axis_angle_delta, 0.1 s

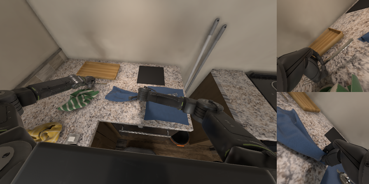R 504 31 949, 1 0 -100, 99 12 1, 0, tips 10 50 98, 19 47 105, 3 43 105, -10 40 102, -23 41 92. L 581 421 957, 13 0 -99, -99 1 -13, 0, tips 16 -33 89, 16 -46 91, 5 -38 53, -9 -36 47, -18 -35 43. Base. Head 6 54. Camera 127 9 1540, 58 6 -81, 10 -100 0

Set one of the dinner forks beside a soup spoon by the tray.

right position: -0.3 -0.3 -1.3; thumb: 0.6 1.2 -0.8; index: -0.2 -1.7 -0.7; middle: 0.1 -0.7 -0.4; ring: 0.0 0.0 0.0; little: 0.0 0.0 0.0
left position: 0.7 0.9 -2.1; rotation: 0.13 -0.83 -0.54 1.4; thumb: 0.2 -1.0 -0.5; index: 0.1 1.0 -0.6; middle: 0.0 0.0 0.0; ring: 0.0 0.0 0.0; little: 0.1 0.0 0.1
base: 0.0 0.0 0.0
